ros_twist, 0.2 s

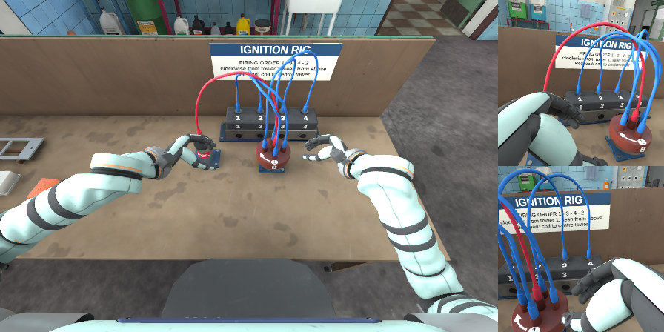R 432 -155 168, 30 67 -68, 92 -40 1, 22, tips 12 22 104, 18 57 105, 4 57 106. L 397 93 195, 10 -76 -64, -99 -13 0, 52, tips 13 -7 105, 18 -71 106, 4 -72 105. Base. Head 0 52. Camera 114 1 587, 54 0 -84, 0 -100 0

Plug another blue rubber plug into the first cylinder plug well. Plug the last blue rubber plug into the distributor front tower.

right_twist: {linear: {x: -0.014, y: -0.196, z: 0.108}, angular: {x: 0.11, y: 0.01, z: 0.53}}
right_gripper: {position: 0.025}
right_thumb: {thumb_x: -0.001, thumb_y: -0.010, thumb_z: 0.000}
right_index: {index_x: -0.004, index_y: 0.007, index_z: 0.000}
right_middle: {middle_x: 0.001, middle_y: 0.008, middle_z: 0.000}
left_twist: {linear: {x: 0.002, y: -0.002, z: -0.001}, angular: {x: 0.00, y: 0.00, z: 0.00}}
left_gripper: {position: 0.053}
left_thumb: {thumb_x: 0.000, thumb_y: 0.000, thumb_z: 0.000}
left_index: {index_x: 0.000, index_y: 0.000, index_z: 0.000}
left_middle: {middle_x: 0.000, middle_y: 0.000, middle_z: 0.000}
cmd_vel: {linear: {x: 0.000, y: 0.000}, angular: {z: 0.00}}
head: {pan: 0.00, tilt: 0.00}
